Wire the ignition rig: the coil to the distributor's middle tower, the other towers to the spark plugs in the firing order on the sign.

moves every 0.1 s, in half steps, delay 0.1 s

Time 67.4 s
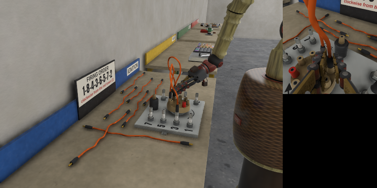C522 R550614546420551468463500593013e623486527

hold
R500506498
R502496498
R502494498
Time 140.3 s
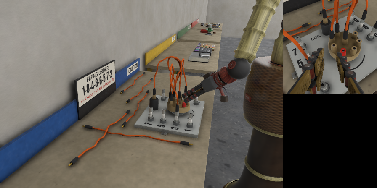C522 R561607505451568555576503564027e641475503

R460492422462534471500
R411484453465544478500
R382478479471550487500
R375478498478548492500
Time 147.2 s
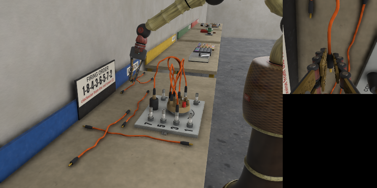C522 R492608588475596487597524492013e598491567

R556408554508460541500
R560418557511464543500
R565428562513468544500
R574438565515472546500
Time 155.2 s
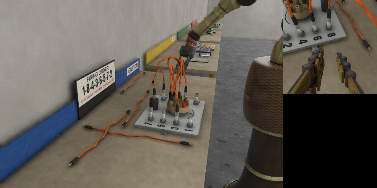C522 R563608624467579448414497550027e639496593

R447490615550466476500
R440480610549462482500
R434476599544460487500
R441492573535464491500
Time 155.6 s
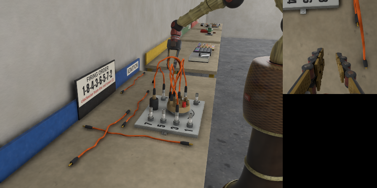C522 R553607645489594469404498529027e628499597

R456514545525472495500
R477530517516482499500
R492530500
R501518494
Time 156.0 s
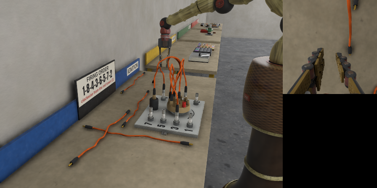C522 R544610657499599485400500508027e618507599

R501504496
hold
hold
hold
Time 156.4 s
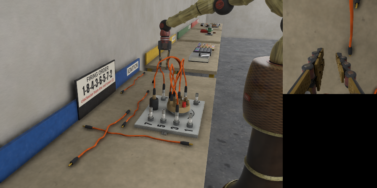C522 R544612656499599486400500508027e618507599

Re477466519
R502496498
Re475466519
Re475466517
hold
Re477466519
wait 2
R491504498502496500500
R480514500502492500500
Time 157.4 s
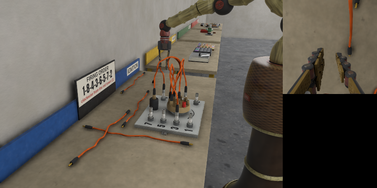C522 R543612656498599486400499508027e618508599

R465526499502488500500
R457534500504484499500
R451540500504480501500
R449542500504480501500
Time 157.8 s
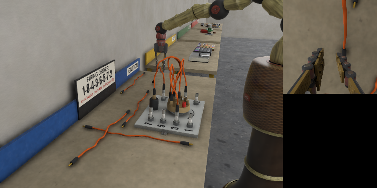C522 R536617657500599488400500499027e612515600

R459548498504484501500
R473554495504490501500
R489552494502494502500
R501542494
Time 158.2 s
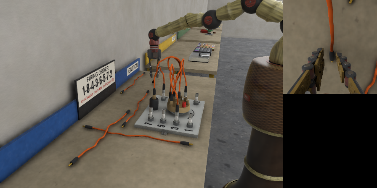C522 R527628657502599490401501488027e605529601

R505528495
R505516495
R504506497
Re484472509
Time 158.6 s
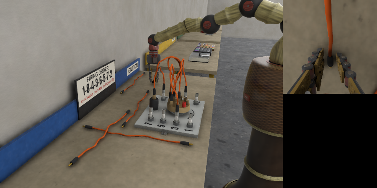C522 R526636657502599490401501487027e604534601

R504496497
Re484470509
Re484470509
Re484470509
R505494497
R507494496
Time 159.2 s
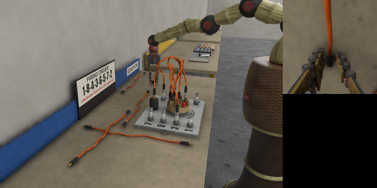C522 R526636657502600490401501487027e604534601

Re485466509
Re484468509
Re484470509
Re484470509
hold
R503494495
R503494495500500502473
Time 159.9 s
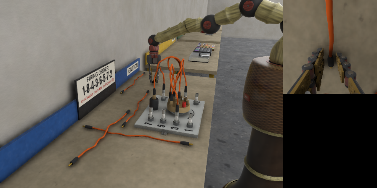C522 R527636657502600490401501487027e604534601

hold
hold
hold
hold
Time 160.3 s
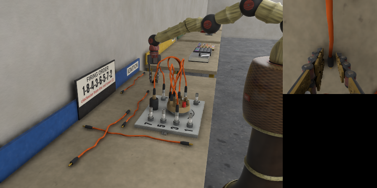C522 R527636657501600490401500487026e605533601

hold
hold
hold
hold
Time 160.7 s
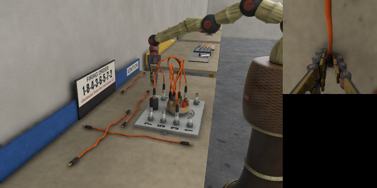C522 R527636657501600490401500487014e605533601

hold
hold
hold
hold
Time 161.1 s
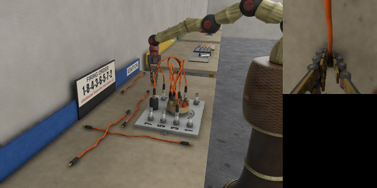C522 R527636657501600490401500487013e605533601

hold
R504472497
R505446495500502500500
R509414486494512501500
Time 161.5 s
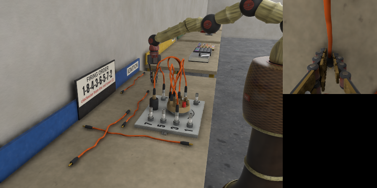C522 R527635657501600490401500487013e605532601

R518404470488524500500
R526414456482538502500
R531434443476548503500
R535452438472554504500
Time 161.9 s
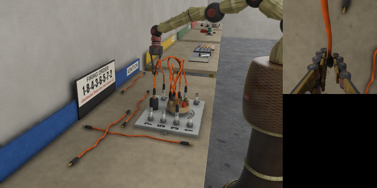C522 R529618652497599484400498503013e609516600

R533454438470556504500
R533456438470556504500
R535456438470556504500
R535458438472556504500
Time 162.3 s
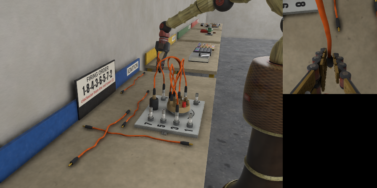C522 R536609639484594469409499542013e619501597

R537458438472558504500
R538458433474558501500
R540458433477558498500
R542462433481558496500
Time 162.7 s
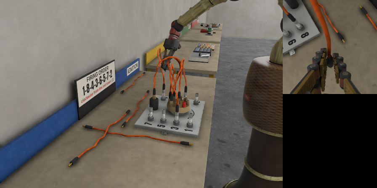C522 R543601627467586462434507574013e631487590

R544464432484560493500
R546470432487560488500
R546472436493558485500
R545476438494556481500
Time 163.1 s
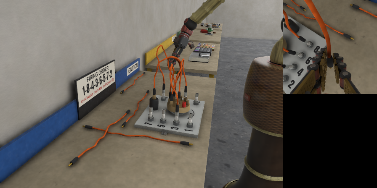C522 R551595613455584470472518594013e644473577

R544480442498556478500
R540482445499556476500
R538484447499556476500
R537484450499554476500
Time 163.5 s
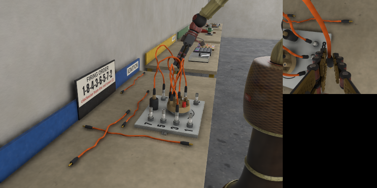C522 R561591599459591489521521596013e653457561

R535486452499552476500
R534486455499550476500
R534488456499550476500
R534488456499552476500
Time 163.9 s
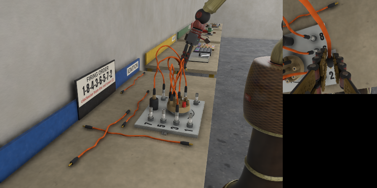C522 R567589590471596500554516583013e652449556

R536488454499554476500
R537486450501556475500
R540486445503556475500
R538490427506554478500
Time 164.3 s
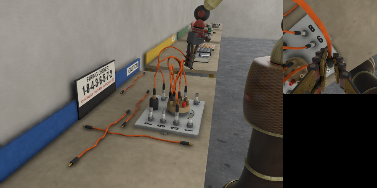C522 R574587581489599508583505556013e651444551

R532494404513548485500
R518502384522532496500
R502510377530512508500
R488518378534492518500
